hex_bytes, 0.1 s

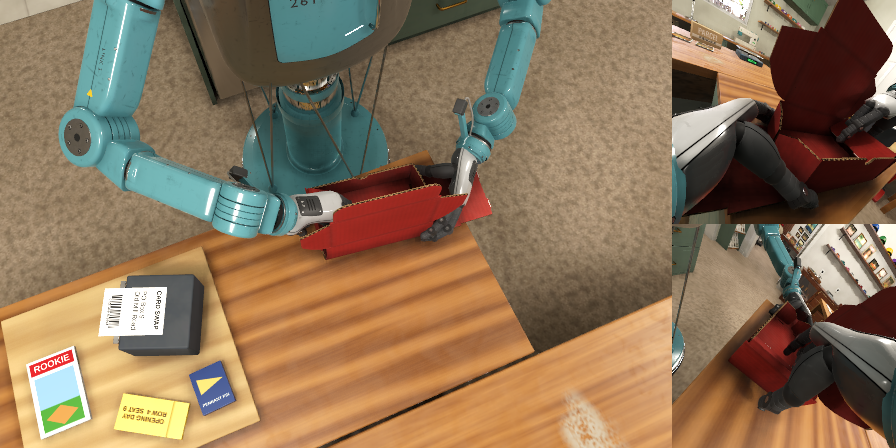R -22 891 351, 12 99 3, 95 -13 27, 51, tips 15 1 125, 15 92 126, 7 42 73. L 136 914 398, -89 37 -26, -26 4 96, 96, tips 16 20 119, 21 -115 118, 4 -112 121. Base. Camera 930, -1 93 37, 100 1 0

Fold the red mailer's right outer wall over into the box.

8048147D77608077F47988008008008008008007F9816815800800800800800800000800800800800800800800800800800800800
